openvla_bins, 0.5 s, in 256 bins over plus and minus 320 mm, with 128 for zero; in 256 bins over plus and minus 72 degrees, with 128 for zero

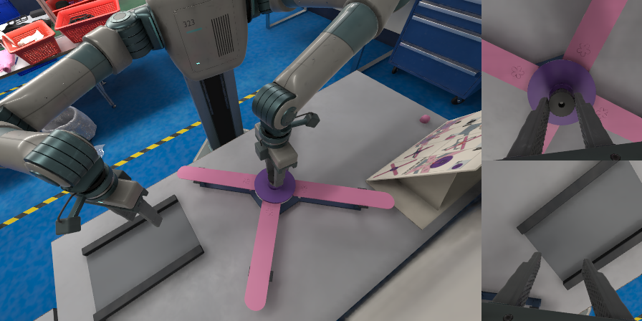R -240 143 553, 12 57 82, -97 -11 22, 64. L 97 43 637, 12 57 82, 38 74 -56, 39. Base. Camera 680, -12 -57 -82

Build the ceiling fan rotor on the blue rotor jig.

128 128 128 128 128 128 127 129 131 132 128 128 128 57 128 128 128
